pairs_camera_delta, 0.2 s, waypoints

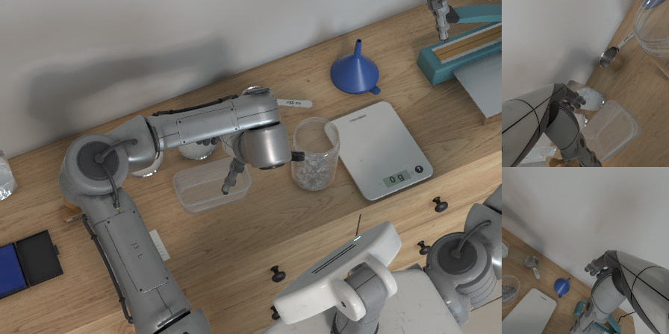R 311 -278 1511, 2 52 86, -41 -78 48, 104, tips 9 -10 133, 25 112 135, 7 113 135, -11 113 131. L -63 -7 1727, -36 58 73, 32 81 -49, 104, tips 9 10 133, 25 -113 135, 6 -113 136, -11 -113 131. Camera 1591, -2 -51 -86

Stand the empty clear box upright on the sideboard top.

R: position x=+0 y=+0 z=+0 rotation rx=+0.1 ry=+0.0 rz=+0.0 | L: position x=+9 y=-20 z=-26 rotation rx=-0.1 ry=+0.0 rz=+0.0 thumb thumb_x=+0 thumb_y=+0 thumb_z=+0 index index_x=+0 index_y=+0 index_z=+0 middle middle_x=+0 middle_y=+0 middle_z=+0 ring ring_x=+0 ring_y=+0 ring_z=+0
